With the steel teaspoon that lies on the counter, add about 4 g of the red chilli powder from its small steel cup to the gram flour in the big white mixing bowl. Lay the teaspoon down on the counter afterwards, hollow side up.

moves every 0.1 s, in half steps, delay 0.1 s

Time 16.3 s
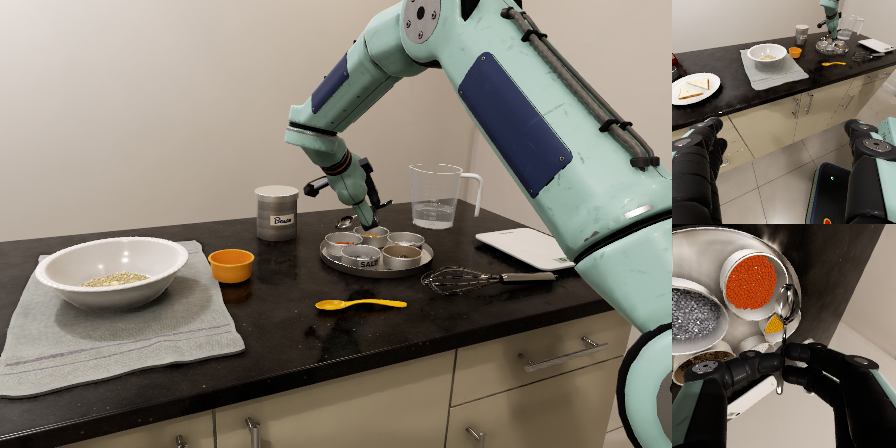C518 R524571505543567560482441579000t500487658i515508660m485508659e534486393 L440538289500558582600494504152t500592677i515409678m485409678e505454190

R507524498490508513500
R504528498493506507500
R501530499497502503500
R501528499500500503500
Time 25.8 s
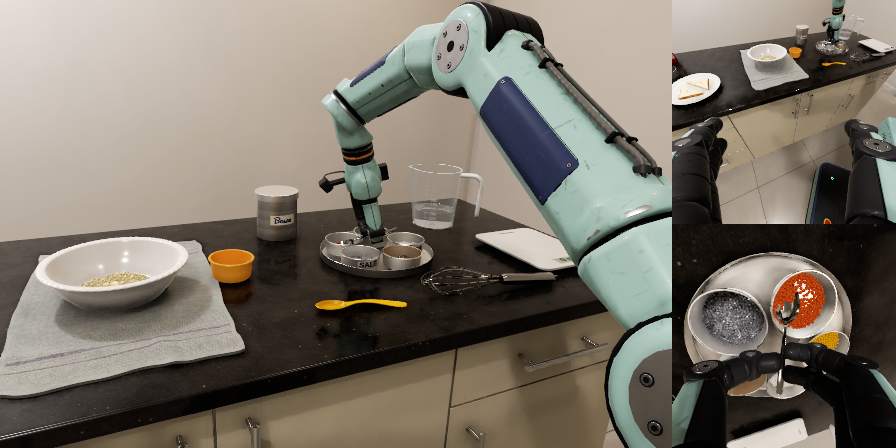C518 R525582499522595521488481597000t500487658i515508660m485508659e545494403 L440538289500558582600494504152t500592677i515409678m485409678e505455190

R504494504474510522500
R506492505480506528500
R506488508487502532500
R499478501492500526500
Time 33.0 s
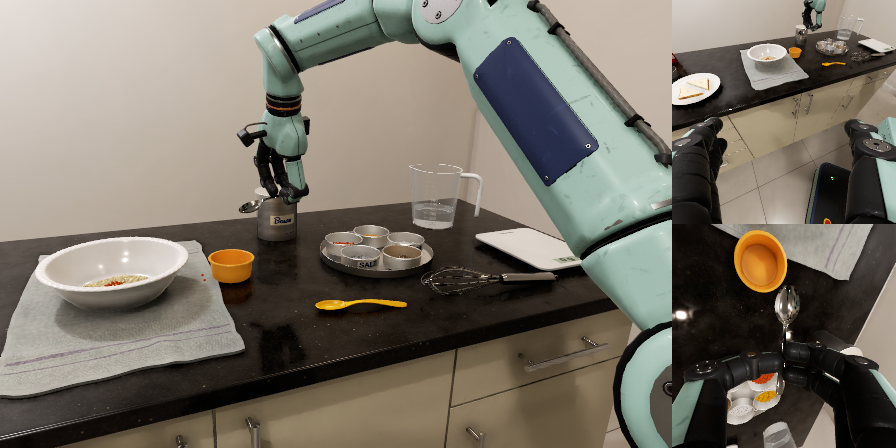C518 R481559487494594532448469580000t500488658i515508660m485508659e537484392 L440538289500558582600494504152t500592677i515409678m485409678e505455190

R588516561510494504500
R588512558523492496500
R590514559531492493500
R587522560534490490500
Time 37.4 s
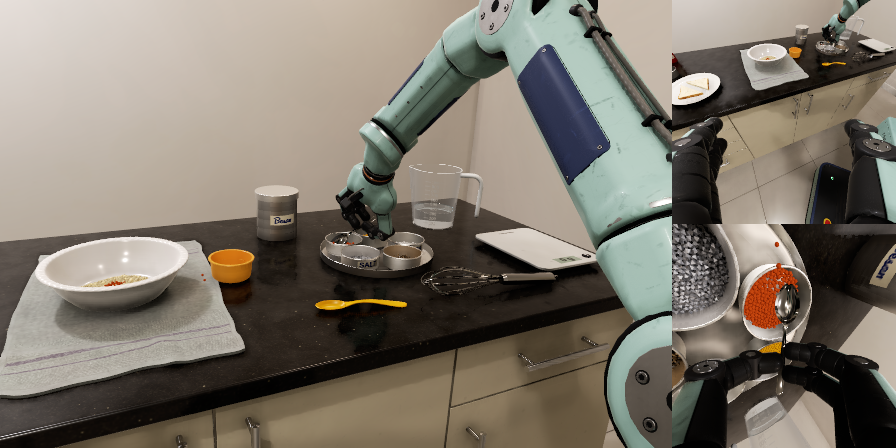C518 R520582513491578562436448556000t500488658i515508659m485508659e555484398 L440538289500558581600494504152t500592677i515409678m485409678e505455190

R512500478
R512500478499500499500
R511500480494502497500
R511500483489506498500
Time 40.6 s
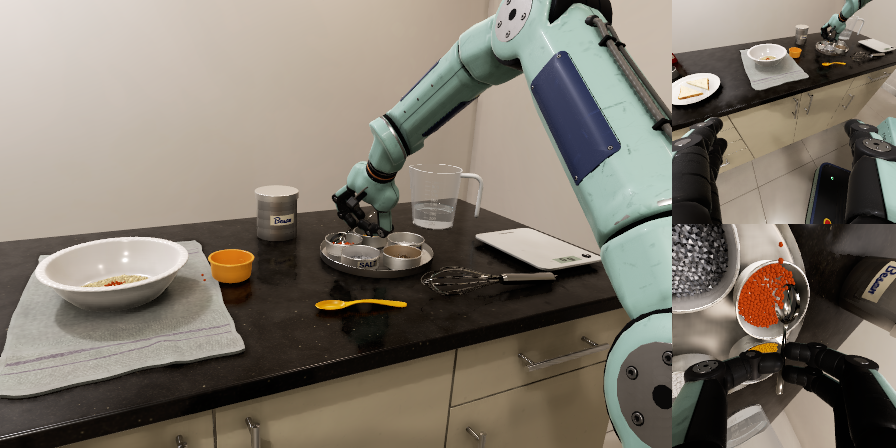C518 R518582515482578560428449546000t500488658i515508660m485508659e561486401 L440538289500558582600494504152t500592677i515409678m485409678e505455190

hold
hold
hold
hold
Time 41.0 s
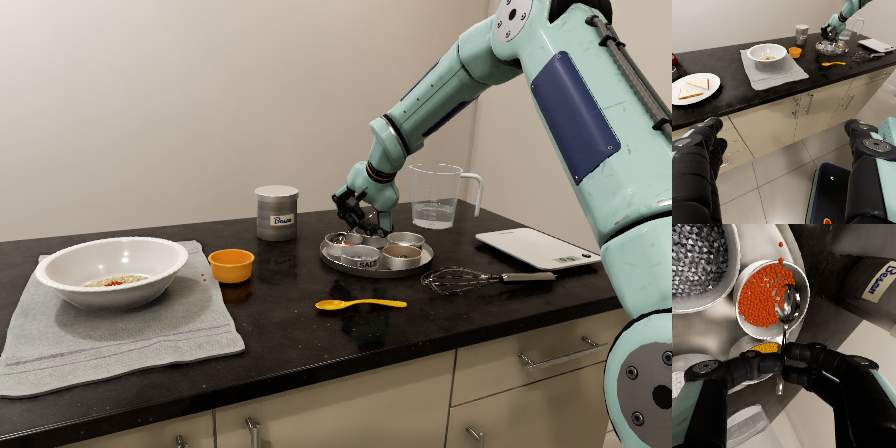C518 R518582515482578560428449546000t500488658i515508660m485508659e561486401 L440538289500558582600494504152t500592677i515409678m485409678e505455190

hold
hold
hold
hold
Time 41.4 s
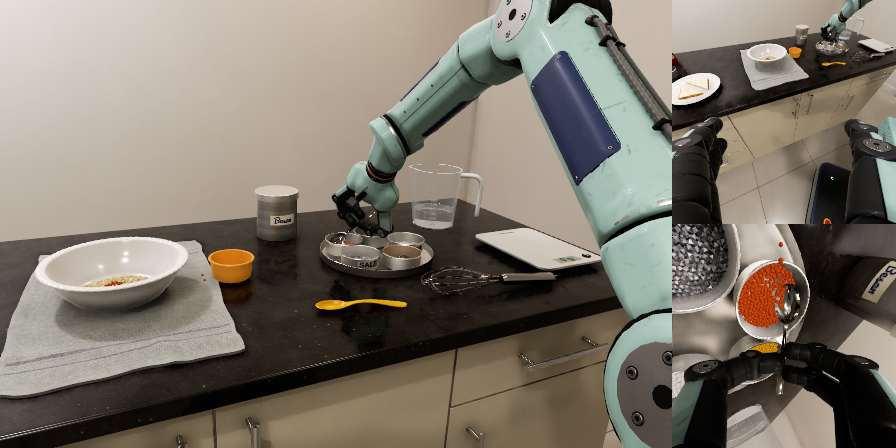C518 R518582515482578560428449546000t500488658i515508660m485508659e561486401 L440538289500558582600494504152t500592677i515409678m485409678e505455190

hold
hold
hold
R500500494
R501500490
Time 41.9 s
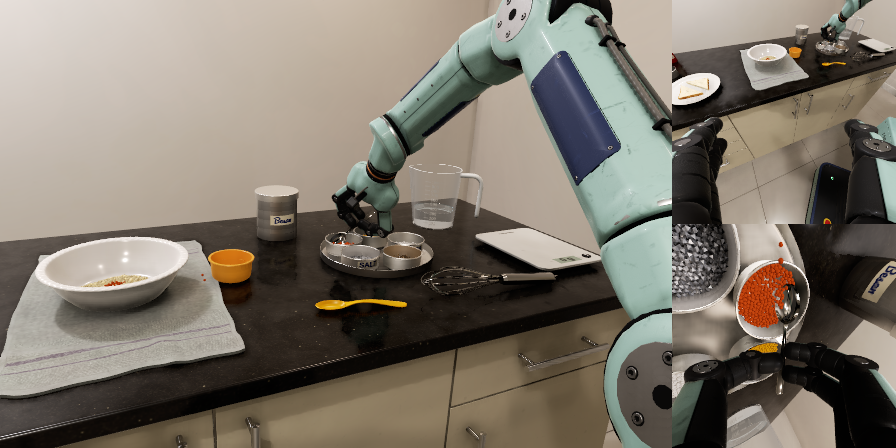C518 R518582515482578560428449546000t500488658i515508660m485508659e561486401 L440538289500558582600494504152t500592677i515409678m485409678e505455190

R504500484t500502499i500497499m500499500
R505500480
R509500476
R512500476
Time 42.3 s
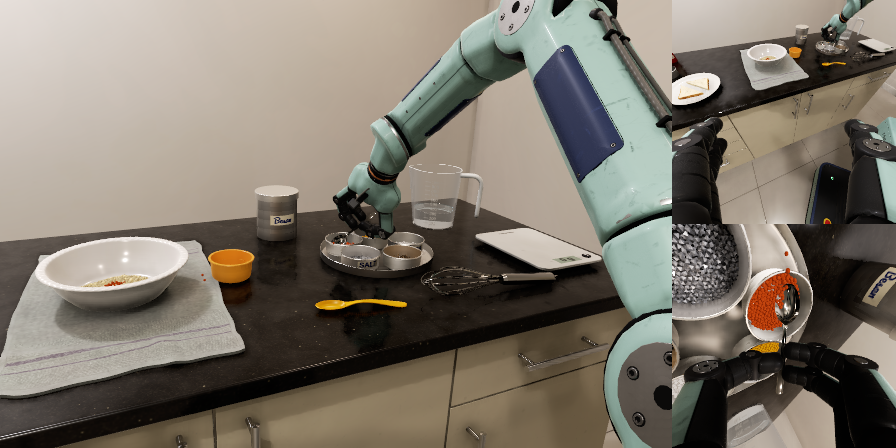C518 R519582512482578560428449546000t500488658i515508660m485508660e561484399 L440538289500558581600494504152t500592677i515409678m485409678e505455190

R515500481497502500500
R518500487493504499500
R518500492487506493500
R514500497481508491500
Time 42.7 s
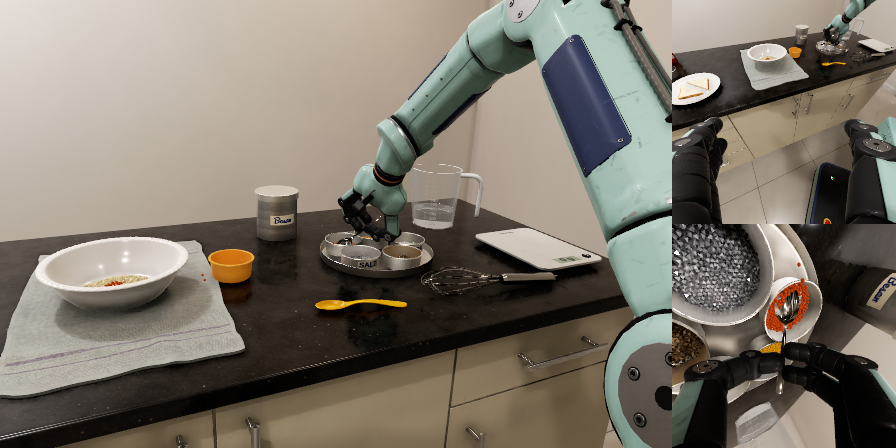C518 R522582508483579558428450548000t500488658i515508660m485508660e562481397 L440538289500558582600494504152t500592677i515409678m485409678e505455190

R506500500476512488500
R503502503473516485500
R500502506471516484500
R502502504470516483500
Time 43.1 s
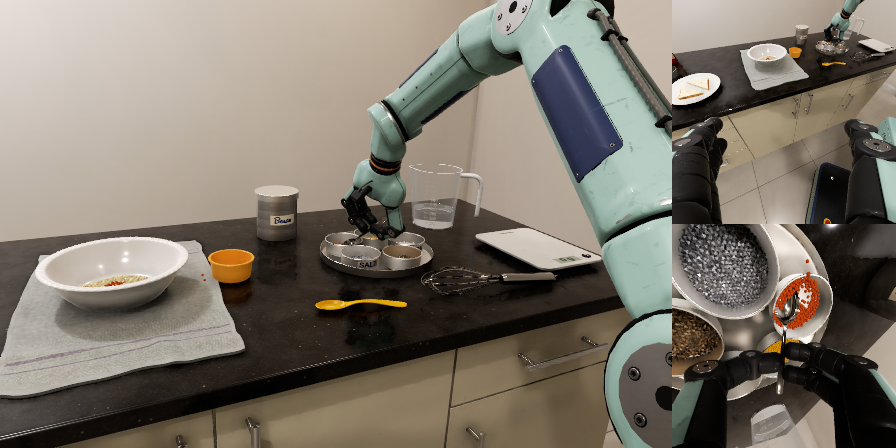C518 R524582508495589546429464561000t500487658i515508660m485508660e559486400 L440538289500558582600494504152t500592677i515409678m485409678e505455190

R502500504471512490500
R502500504473510497500
R503494506475506501500
R500486506480504503500
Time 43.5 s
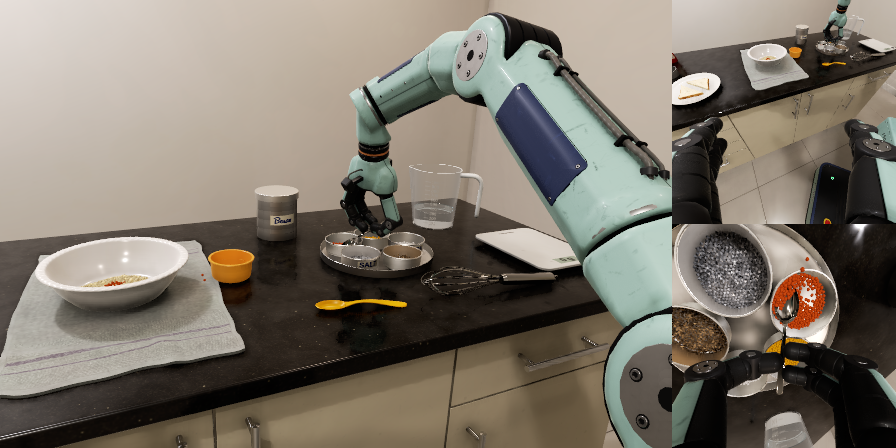C518 R525582508505597524434485573000t500487658i515508660m485508660e550503410 L440538289500558582600494504152t500592677i515409678m485409678e505455190

R496478504486502506500
R492472500492502509500
R484468496496500510500
R476466491498500511500
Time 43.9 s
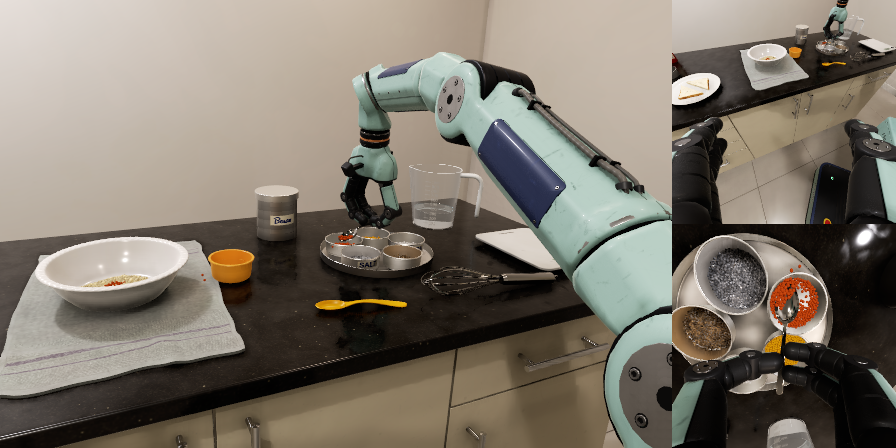C518 R524578509501599515435489575000t500487658i515508660m485508660e549510413 L440538289500558582600494504152t500592677i515409678m485409678e505455190

R467462480496500513500
R458458474496502516500
R448456468495502514500
R436460460495504509500
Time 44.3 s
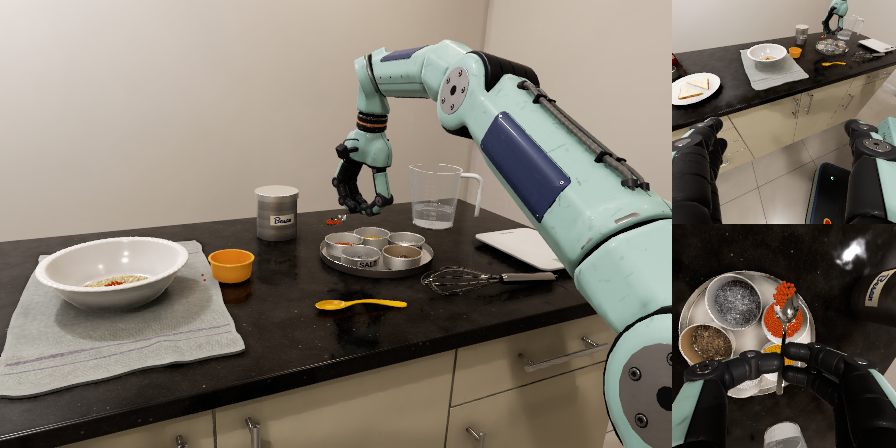C518 R515569504490599513437484576000t500487658i515508660m485508660e549505411 L440538289500558582600494504152t500592677i515409678m485409678e505455190

R426466453495506506500
R421474450494506503500
R418482447494506503500
R413494446494506500500
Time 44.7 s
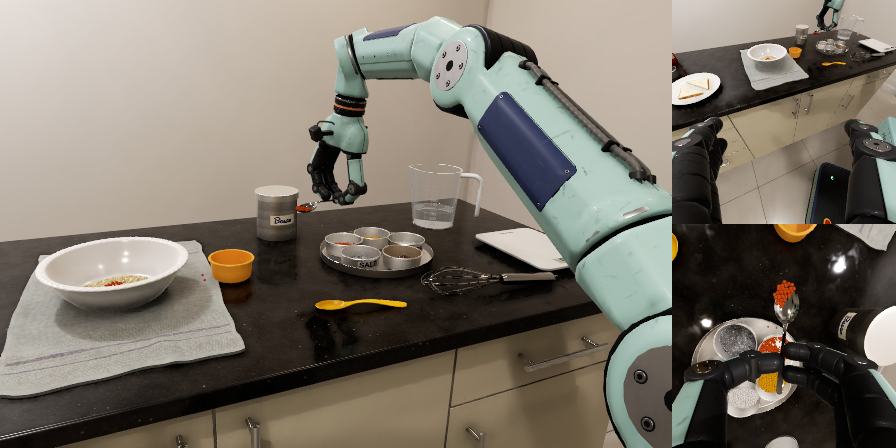C518 R500562494487599510441484579000t500487658i515508660m485508660e543499406 L440538289500558582600494504152t500592677i515409678m485409678e505455190

R412498445494506500500
R411500443494506500500
R412500445496506502500
R412502445496506502500
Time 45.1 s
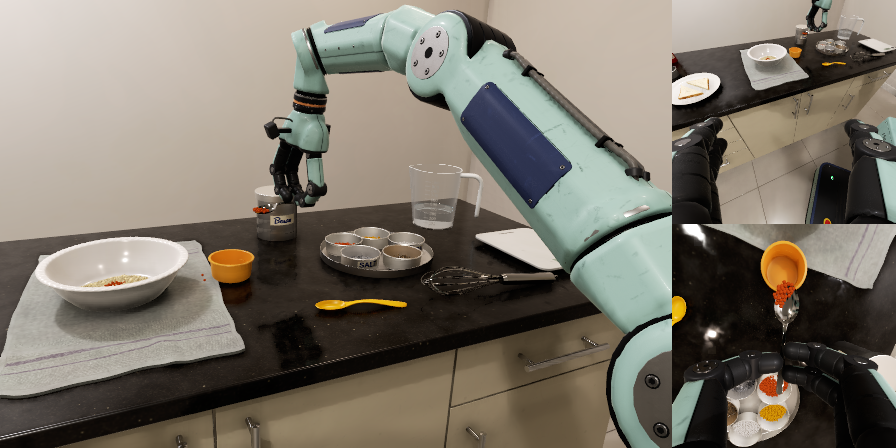C518 R483562484487599507444487582000t500487658i515508660m485508660e537497403 L440538289500558581600494504152t500592677i515409678m485409678e505455190

R412502445494506500500
R411502443494506500500
R411502443497506500500
R413502443500506500500
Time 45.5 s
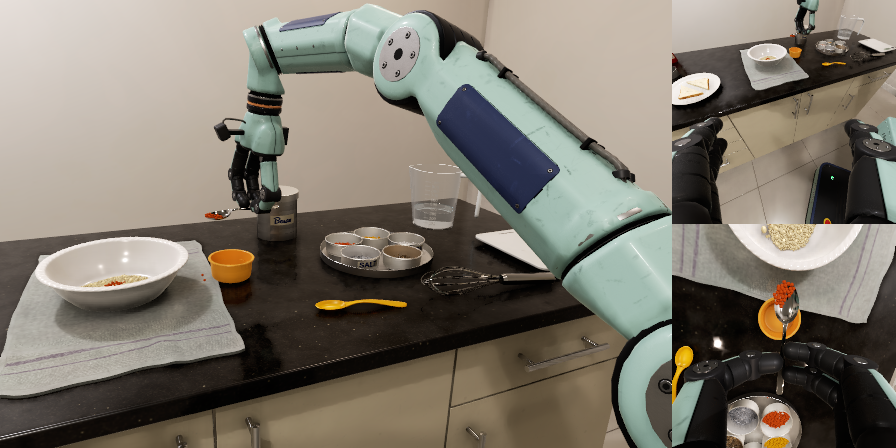C518 R464563472487599504448490585000t500487658i515508660m485508660e527498399 L440538289500558581600494504152t500592677i515409678m485409678e505455190

R412504445506506497500
R411508443511506494500
R413512446518504492500
R423512450521502489500
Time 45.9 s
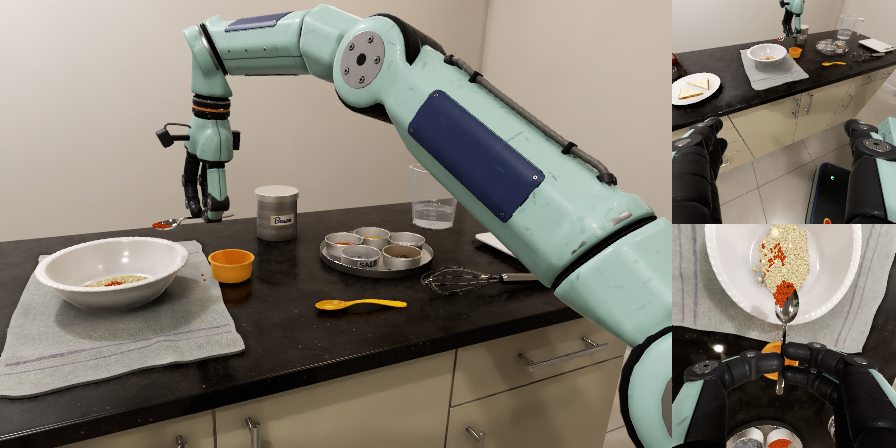C518 R443564459491599510452487587000t500487658i515508660m485508660e512499389 L440538290500558581600494504152t500592677i515409678m485409678e505455190

R436508460520500491500
R452508469514500494500
R471506481510500495500
R488502492
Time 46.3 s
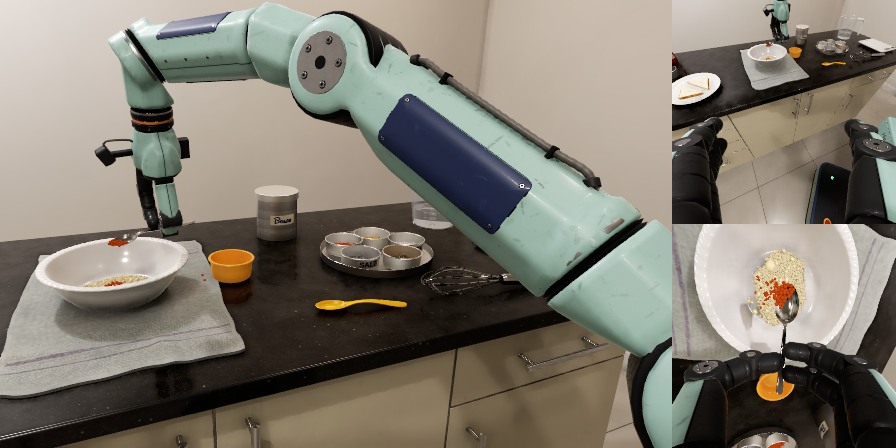C518 R432566452496598521452480585000t500487658i515508660m485508660e505500383 L440538289500558581600494504152t500592677i515409678m485409678e505455190

hold
hold
hold
R500500500
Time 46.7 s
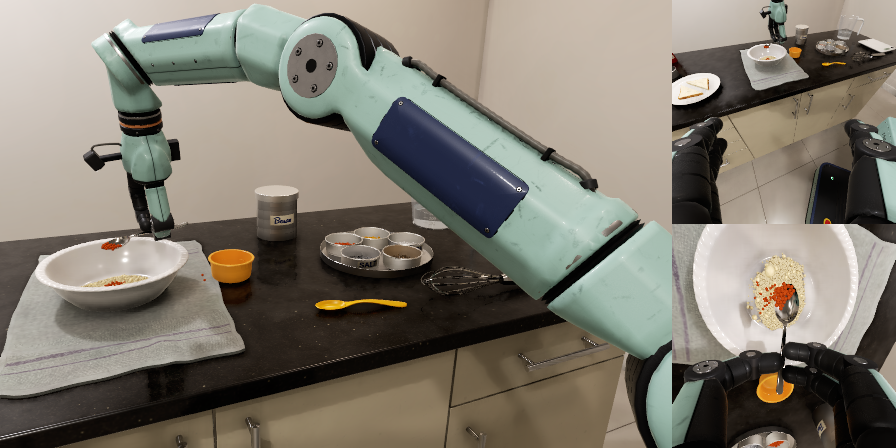C518 R430566451498597523451479585000t500487658i515508660m485508660e503501382 L440538289500558582600494504152t500592677i515409678m485409678e505455190

hold
hold
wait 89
R499496499507500496500
R497494497515498490500
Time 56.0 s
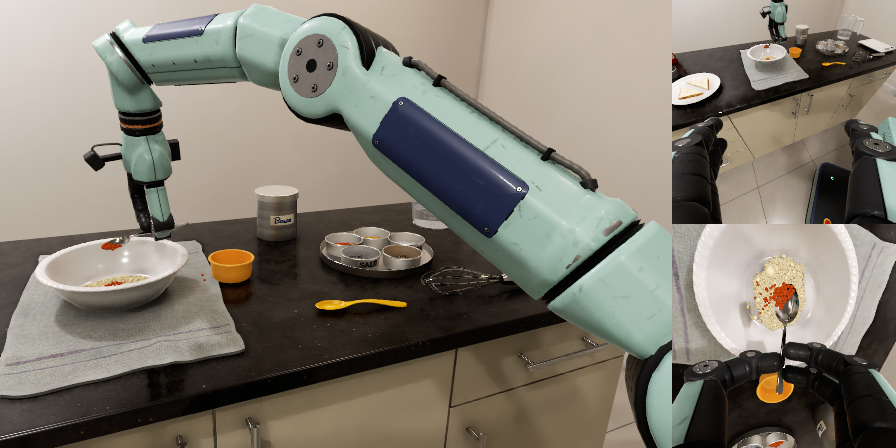C518 R430566451498597523451479585000t500487658i515508660m485508660e503501382 L440538289500558582600494504152t500592677i515409678m485409678e505455190

R494492495522496485500
R493490496528494482500
R493488496529494481500
R491488495529492478500
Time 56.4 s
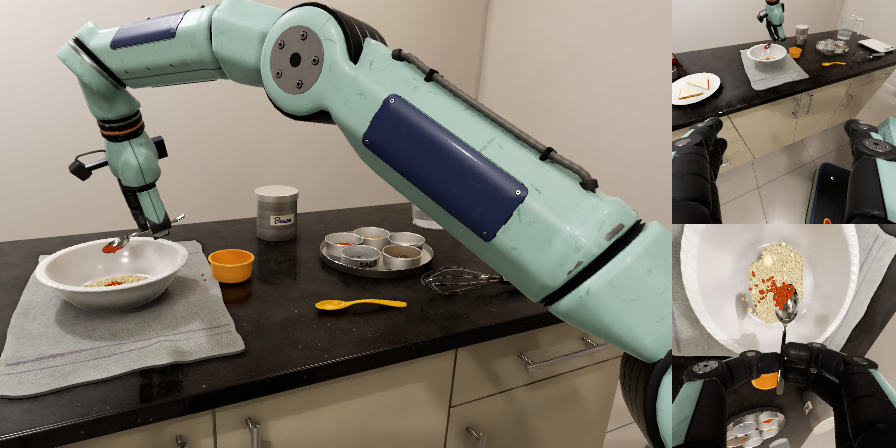C518 R429564451509590542445469578000t500487658i515508660m485508660e498499374 L440538289500558581600494504152t500592677i515409678m485409678e505455190

R490490493529490478500
R488490492529490478500
R488490492529490478500
R488492492529488478500
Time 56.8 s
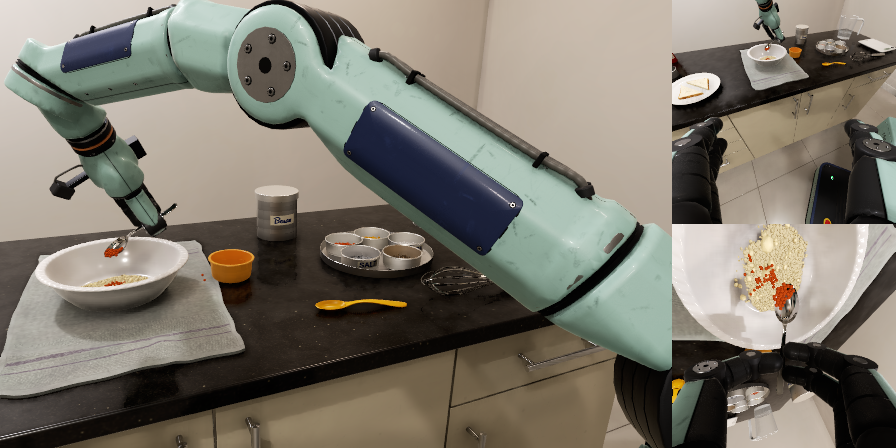C518 R428562450517580558436465568000t500487658i515508660m485508660e494499367 L440538289500558581600494504152t500592677i515409678m485409678e505455190

R487492490528486477500
R487494490526486475500
R487494490526486475500
R486496492526486475500
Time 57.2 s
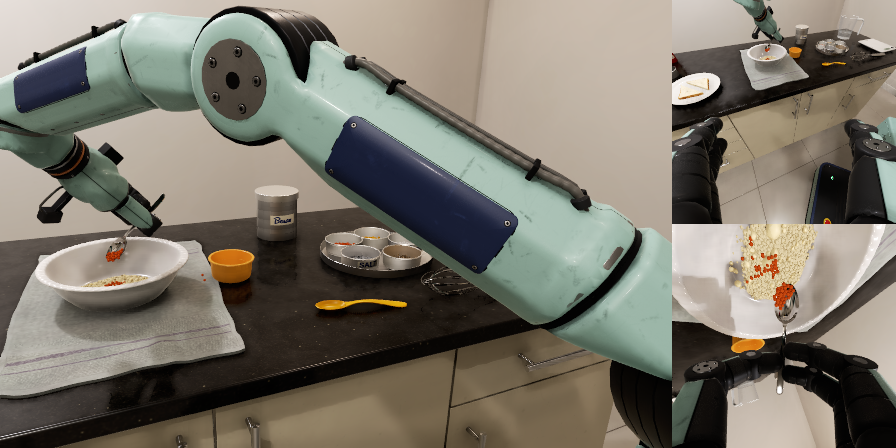C518 R425560449523563574423465554000t500487658i515508660m485508660e488500359 L440538289500558581600494504152t500592677i515409678m485409678e505455190

R486496492525484477500
R486498492523484475500
R487498490522484474500
R487500490520484475500
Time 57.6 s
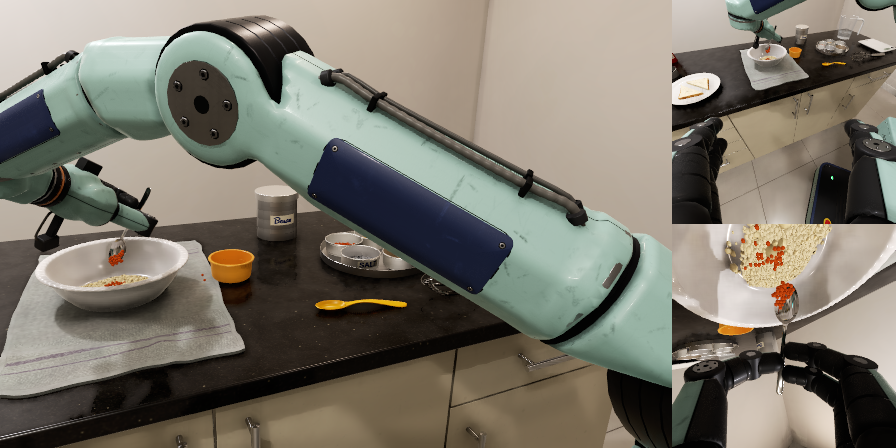C518 R422559447523545586412472538000t500487658i515508660m485508660e484503351 L440538289500558581600494504152t500592677i515409678m485409678e505455190

R490500493514490485500
hold
hold
hold
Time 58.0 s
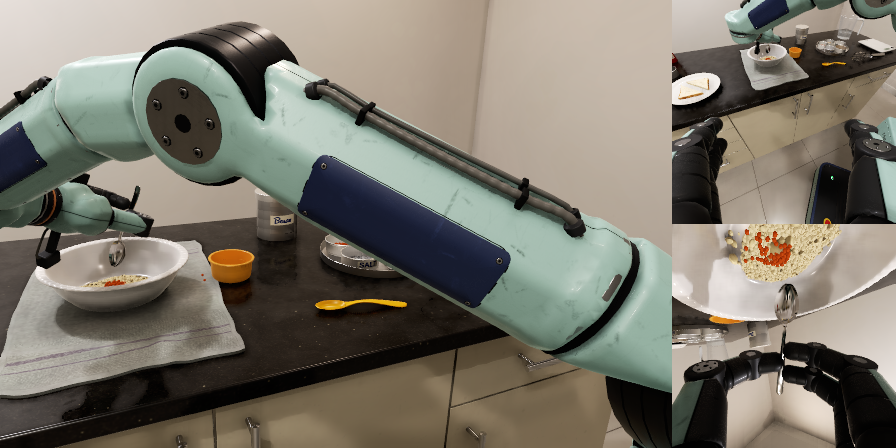C518 R420558446522536591408477531000t500487658i515508660m485508660e481505347 L440538289500558582600494504152t500592677i515409678m485409678e505455190

hold
hold
hold
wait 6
R514494508496506504500
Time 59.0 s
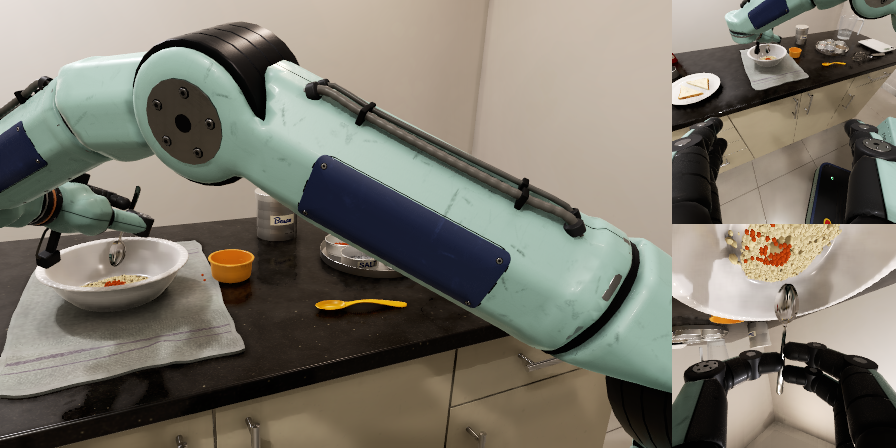C518 R420558446522536591408477531000t500487658i515508660m485508660e481505347 L440538289500558582600494504152t500592677i515409678m485409678e505455190

R529490516492512509500
R540484524489518514500
R548484528486522517500
R553482531484526520500
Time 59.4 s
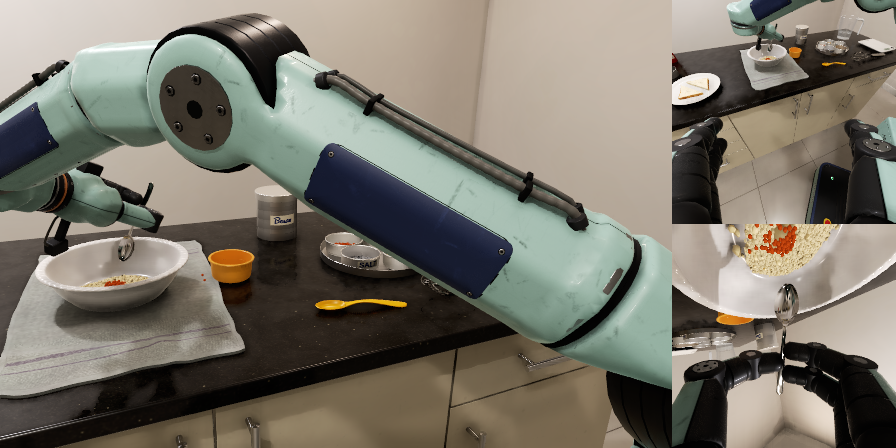C518 R426557449526542587412473539000t500487658i515508660m485508660e483503350 L440538289500558582600494504152t500592677i515409678m485409678e505455190

R555484529484526520500
R556484531485526522500
R556484531484526523500
R556486531482526522500
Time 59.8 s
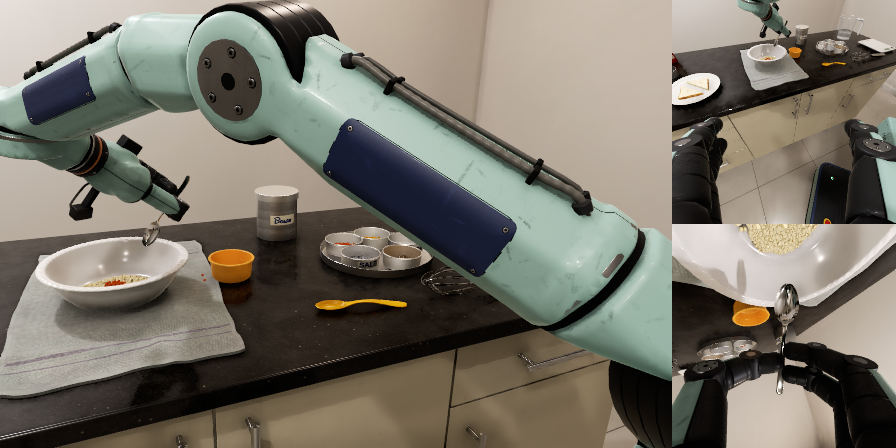C518 R437554455534555576426466558000t500487658i515508660m485508660e489499358 L440538289500558582600494504152t500592677i515409678m485409678e505455190

R557490529482526522500
R556498528482526522500
R556500528484526523500
R556504528484524523500
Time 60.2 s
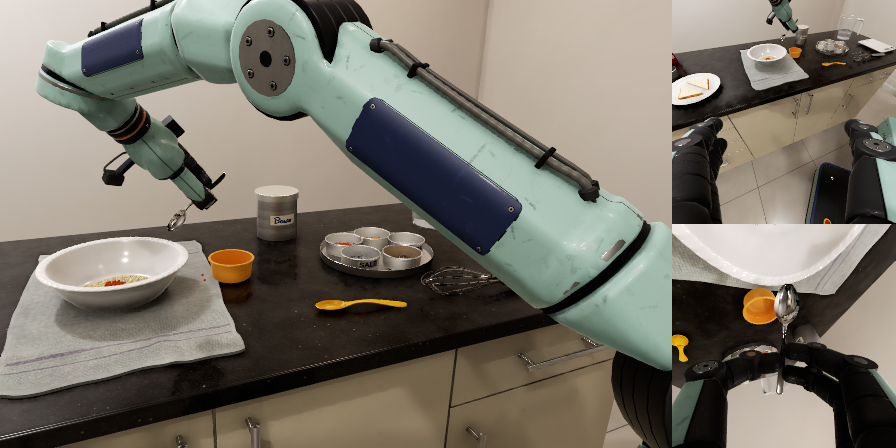C518 R449552461537570561444464575000t500487658i515508660m485508660e496496367 L440538289500558582600494504152t500592677i515409678m485409678e505455190

R555508527482522525500
R556510525484522526500
R556510525484524526500
R556510525484522526500
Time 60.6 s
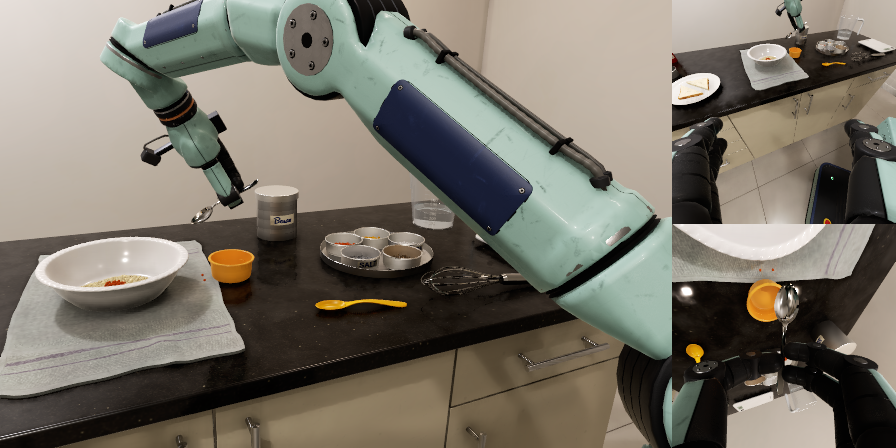C518 R461554466533583546465465587000t500487658i515508660m485508660e505492375 L440538289500558582600494504152t500592677i515409678m485409678e505455190

R556512525484522526500
R556512525484520526500
R554514524482520527500
R554514524484520529500
